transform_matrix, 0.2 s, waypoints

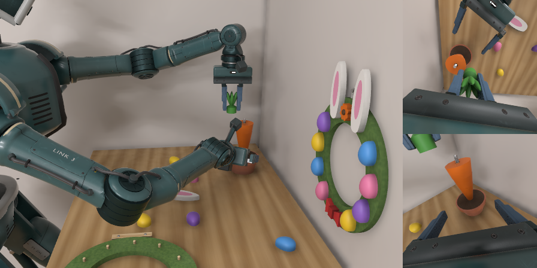R 613 105 881, 44 81 -39, 87 -49 -4, 110. L 610 177 1010, 0 -1 -100, -99 14 0, 30. Base. Camera 384 -919 1317, 11 94 -33, 99 -12 0
right matrix: 0.221 0.871 0.439 0.613 0.318 -0.490 0.812 0.105 0.922 -0.039 -0.385 0.881; gripper: 0.110
left matrix: -0.144 -0.990 -0.002 0.610 -0.990 0.144 -0.009 0.177 0.009 0.001 -1.000 1.010; gripper: 0.030
base: 0.000 0.000 0.000

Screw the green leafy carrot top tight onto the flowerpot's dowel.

right matrix: 0.191 0.871 0.452 0.616 0.359 -0.490 0.794 0.114 0.913 0.011 -0.407 0.875
left matrix: -0.013 -1.000 0.003 0.609 -1.000 0.013 -0.002 0.183 0.002 -0.003 -1.000 1.011; gripper: 0.026
